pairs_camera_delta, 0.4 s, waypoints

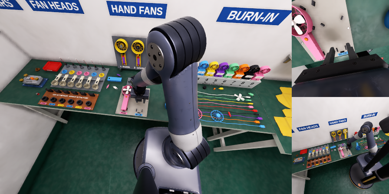R -36 28 742, 0 50 87, 99 10 -5, 39. Base. Camera 743, 0 -50 -87

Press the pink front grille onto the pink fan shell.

position x=+145 y=+19 z=-10 rotation rx=+0.0 ry=+0.3 rz=-0.2 | base forward=+0 left=+0 turn_left=+0.0
